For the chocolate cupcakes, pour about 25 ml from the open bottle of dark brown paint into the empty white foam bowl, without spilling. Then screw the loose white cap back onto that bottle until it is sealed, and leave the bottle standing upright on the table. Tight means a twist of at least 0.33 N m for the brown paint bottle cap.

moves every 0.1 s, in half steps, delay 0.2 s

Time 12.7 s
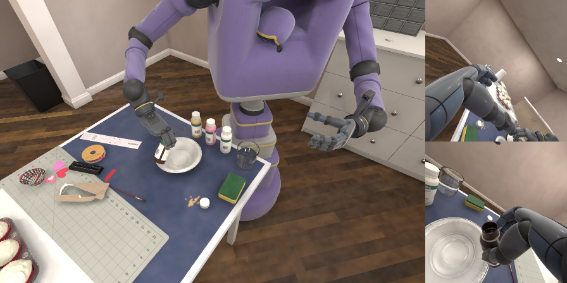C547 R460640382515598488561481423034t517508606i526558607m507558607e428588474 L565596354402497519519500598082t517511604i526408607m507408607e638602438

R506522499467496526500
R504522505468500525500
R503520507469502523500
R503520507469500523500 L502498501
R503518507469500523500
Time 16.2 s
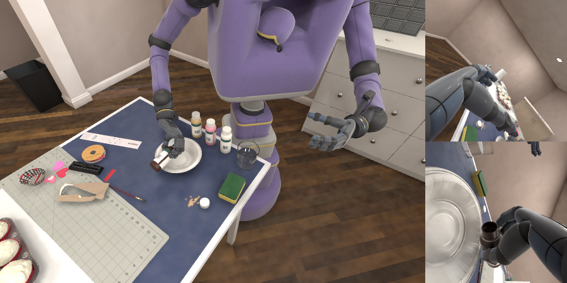C547 R462650379473574438574475438034t517508606i526558607m507558607e443597488 L565596354402497519519500598082t517511604i526408607m507408607e638602438

Rt501527495i500481493m500488497
hold
hold
Rt502528495i500481492m500488496
hold
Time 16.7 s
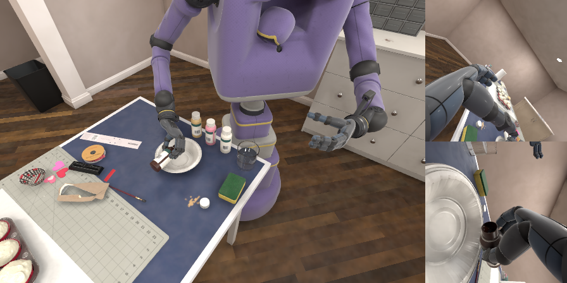C547 R462651379471570435575475439033t517508606i526558607m507558607e444598488 L565596354402497519519500598082t517511604i526408607m507408607e638602438

hold
hold
hold
hold
hold
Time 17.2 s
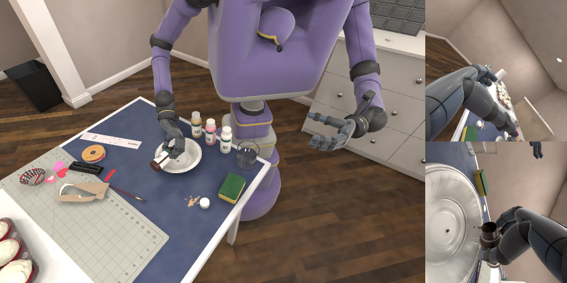C547 R462651379471570435575475439033t517508606i526557607m507557607e444598488 L565596354402497519519500598082t517511604i526408607m507408607e638602438

hold
R502498504493500503500
R502500504490500505500
R502500504492500505500
hold
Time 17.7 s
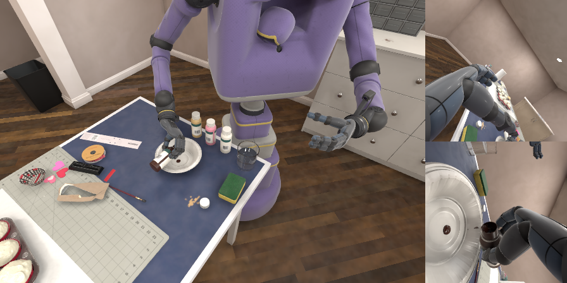C547 R462651379470569434575474439033t517508606i526557607m507557607e444598488 L565596354402497519519500598082t517511604i526408607m507408607e638602438

hold
hold
hold
hold
hold
